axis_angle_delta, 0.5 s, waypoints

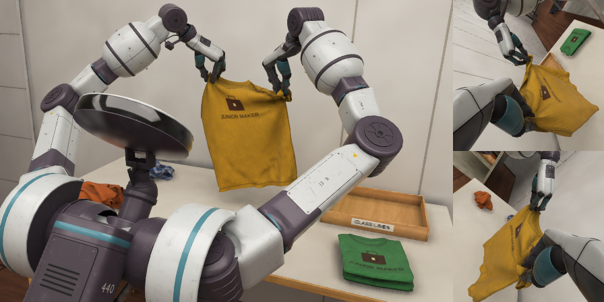R 832 -119 1283, 32 -13 -94, 37 93 0, 0, tips 21 45 154, 31 64 155, 6 62 155. L 833 144 1302, 50 17 -85, -33 94 0, 0, tips 21 -44 154, 29 -64 155, 5 -63 154. Base. Camera -501 -500 1487, 88 38 -30, 40 -91 3

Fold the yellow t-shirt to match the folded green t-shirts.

right position: 0.1 0.0 0.3; rotation: -0.54 -0.81 -0.23 0.3; thumb: 0.2 2.4 -0.8; index: -0.2 -1.5 -0.6; middle: 0.1 -0.8 -0.4
left position: 0.1 0.1 0.4; rotation: 0.50 -0.75 0.43 0.4; thumb: 0.2 -2.3 -0.8; index: -0.1 1.7 -0.6; middle: 0.1 0.6 -0.3
base: 0.0 0.0 0.0
